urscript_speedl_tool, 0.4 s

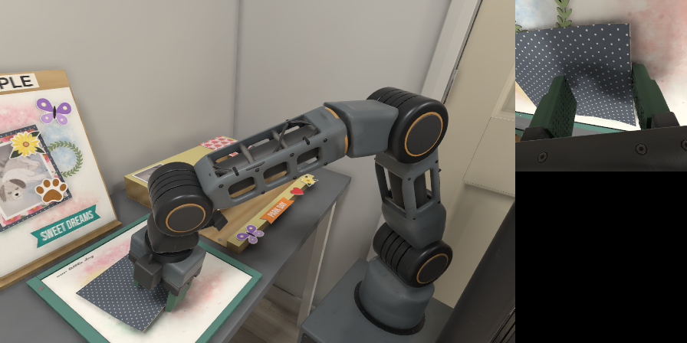R -124 389 338, -22 97 11, 86 25 -44, 56. Base. Camera 416, 4 45 89, 100 -8 0

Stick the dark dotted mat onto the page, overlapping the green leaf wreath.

speedl(in_tool([-0.001, -0.008, 0.015, -0.56, 0.00, 0.00]), a=5)
rq_move(104)
set_base([0.000, 0.000, 0.000])
